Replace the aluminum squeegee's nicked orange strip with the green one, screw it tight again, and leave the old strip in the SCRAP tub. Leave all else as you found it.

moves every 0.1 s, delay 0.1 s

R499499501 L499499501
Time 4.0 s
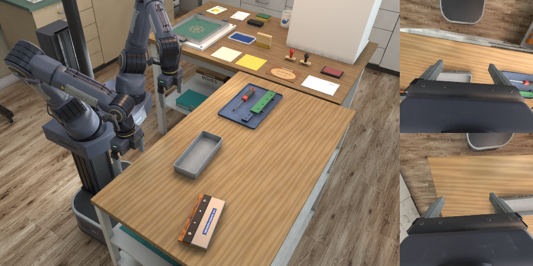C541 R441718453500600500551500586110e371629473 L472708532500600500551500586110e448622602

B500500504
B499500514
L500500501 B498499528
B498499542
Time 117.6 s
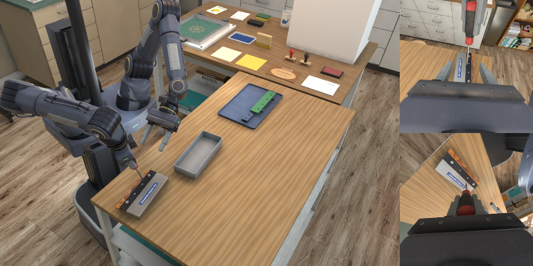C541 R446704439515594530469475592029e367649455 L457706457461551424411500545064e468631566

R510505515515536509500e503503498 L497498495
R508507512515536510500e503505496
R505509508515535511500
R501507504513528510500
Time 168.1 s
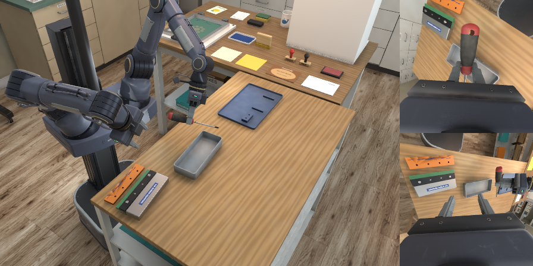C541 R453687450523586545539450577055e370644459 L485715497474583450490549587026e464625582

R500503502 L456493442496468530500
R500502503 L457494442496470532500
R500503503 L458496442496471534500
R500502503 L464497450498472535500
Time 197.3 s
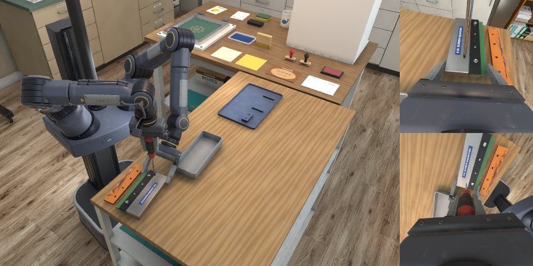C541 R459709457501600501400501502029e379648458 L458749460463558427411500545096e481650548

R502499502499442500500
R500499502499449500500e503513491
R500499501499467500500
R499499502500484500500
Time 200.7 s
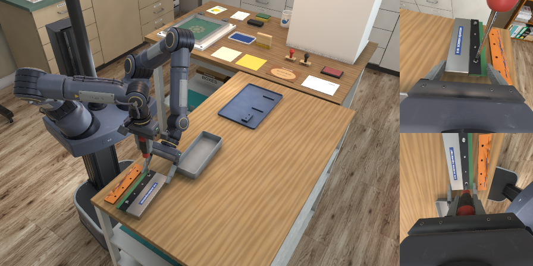C541 R453711461500600500415500552029e375643462 L458749460463558427411500545096e481650548

R500503500500562499500
R500503500500563499500
R500503500500563500500e503494509
R500504501500562500500
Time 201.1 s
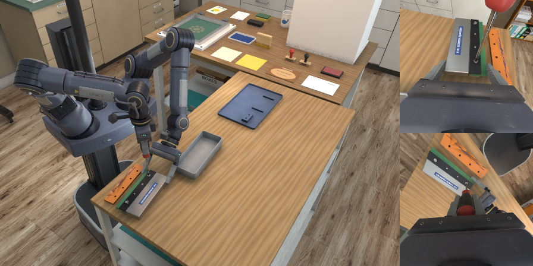C541 R453711461500600500495500600029e376638468 L458749460463558427411500545096e482650548

R500504501500562500500
R500503501500561500500
R500503500500562500500
R500503500500562500500
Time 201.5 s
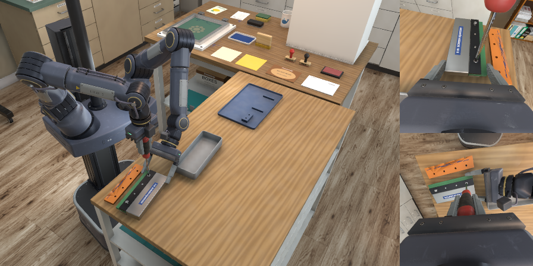C541 R453712461499600500573500568029e378635472 L458749460463558427411500545096e481650548

R499503501500563500500e503495509
R499503501499562500500
R499503501499562500500
R499503501500562500500
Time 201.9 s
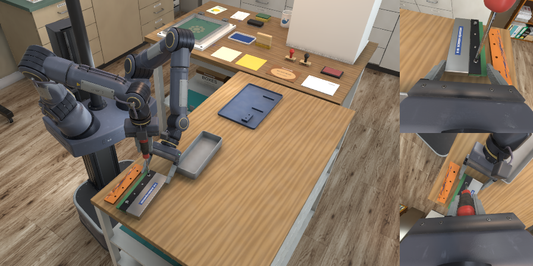C541 R453712461500600500599500487029e379633477 L458749460463558427411500545096e481650548

R499503500500561500500
R500503501500559500500
R500503501500554500500e504498506
R500503501500534500500
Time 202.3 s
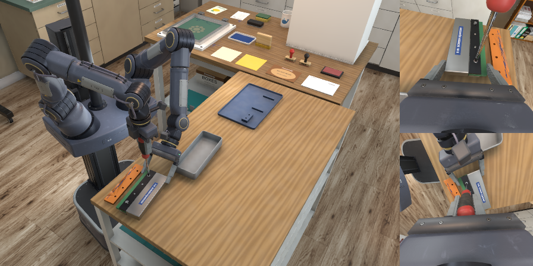C541 R453712461500600500556500417029e380631481 L458749460463558427411500545096e481650548

R499503501500514500500
hold
hold
hold
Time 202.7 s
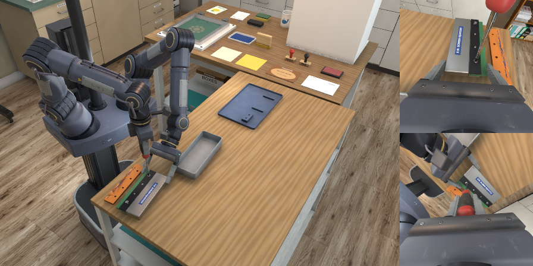C541 R453712461500600500537500407029e380631481 L458749460463558427411500545096e481650548

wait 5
R499499501
R499496501500498500500
R499494501500485500500
R500494501500470500500
R500496500500455499500
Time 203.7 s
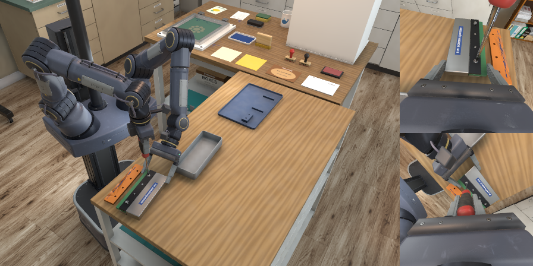C541 R453710461500600500556500417029e380631481 L458749460463558427411499545096e481650548

R499498500500445500500
R499499501500440500500
R499499501500439500500
R499499501500440500500e497507487
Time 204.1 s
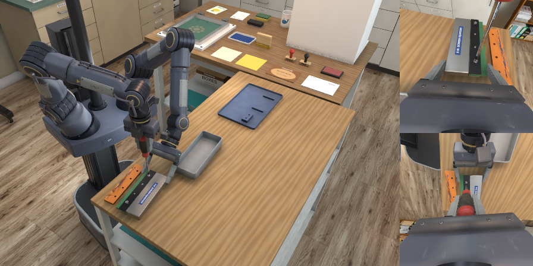C541 R453710461500600500599500483029e378632477 L458749460463558427411499545096e481650548

R499499501500439500500
R500500501500439500500
R500499501500439499500
R499499501500439499500
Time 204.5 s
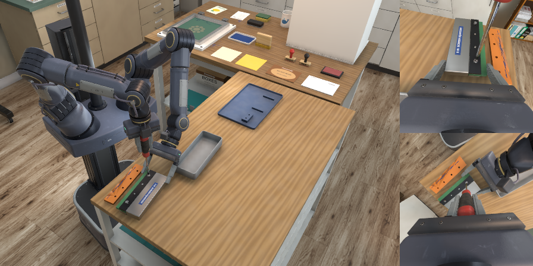C541 R453710461500600500576500565029e377635472 L458749460463558427411499545096e481650548

R499499501499438500500
R500500501499438500500e498510486
R500500501500438500500
R499499500500439500500
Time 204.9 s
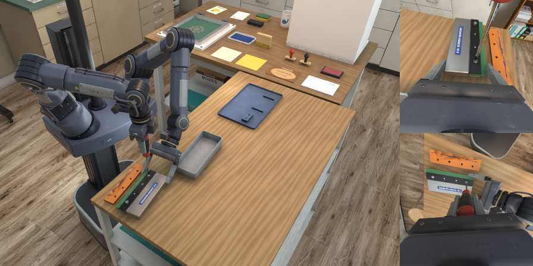C541 R453710461500600500500500600029e375638467 L458749460463558427411500545096e481650548

R499499501500438500500
R499499501500438500500
R500499501500438499500
R500499501499440499500e498513486
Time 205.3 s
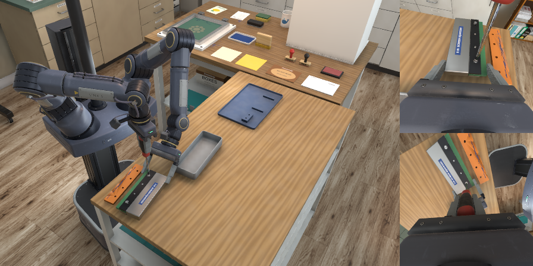C541 R453710460500600500423500563029e375642463 L458749460463558427411499545096e481650548

R499500501499439500500
R499499501500438500500
R500499501500441500500
R500501501500450500500
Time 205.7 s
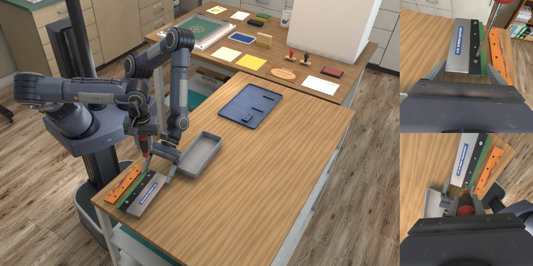C541 R453710460501600500400501492029e374646459 L458749460463558427411500545096e481650548

R499504501500465500500
R499505502500488499500
R499506501500510499500
R500504501500534500500e502497503
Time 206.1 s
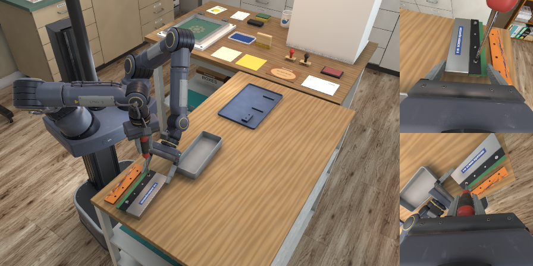C541 R453712461501600500408501460029e374648457 L458749460463558427411499545096e482650548

R500502501500551500500e503494506
R500503501500560500500
R500503501500562500500
R500503501500563500500
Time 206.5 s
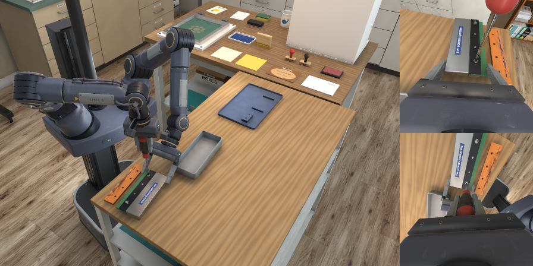C541 R453712461500600500406500535029e375644461 L458749460463558427411500545096e481650548

R500503501500563499500
R500503501500562499500
R500503500500563499500e502493509
R500503500500563499500
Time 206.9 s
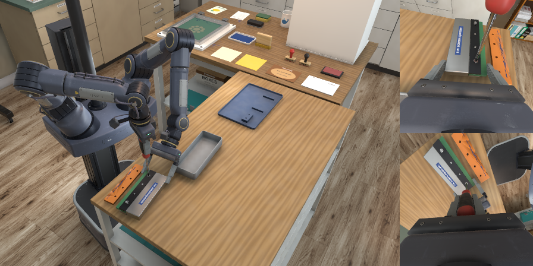C541 R453712461500600499457500590029e375641465 L458749460463558427411500545096e481650548

R500503500500563499500
R500503501500563499500
R500503501500562500500
R500503500500561500500
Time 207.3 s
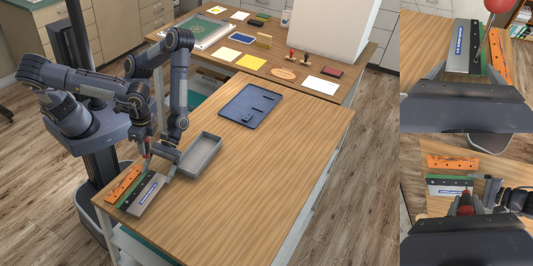C541 R453712461499600500551500586029e377636470 L458749460463558427411500545096e481650548

R500503500500563499500e503495508
R499503500500563499500
R499503501500563500500
R500503501500562500500
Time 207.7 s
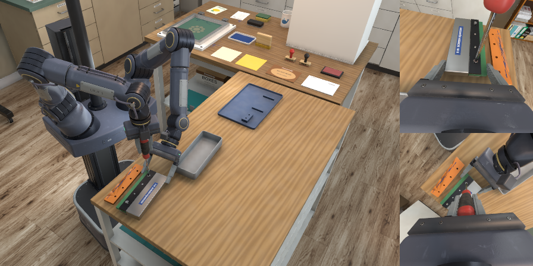C541 R453712461500600501599500516029e378634474 L458749460463558427411500545096e481650548

R500503501500563500500
R499503501500563500500
R499503501500561500500
R499503501500558500500e504497507
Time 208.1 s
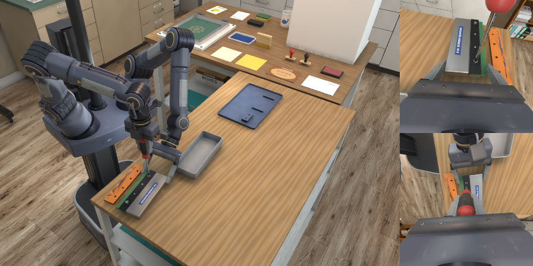C541 R453712461500600500575500434029e380631480 L458749460463558427411500545096e481650548

R500503501500549500500
R500503501500531500500
R499503501500513500500
hold
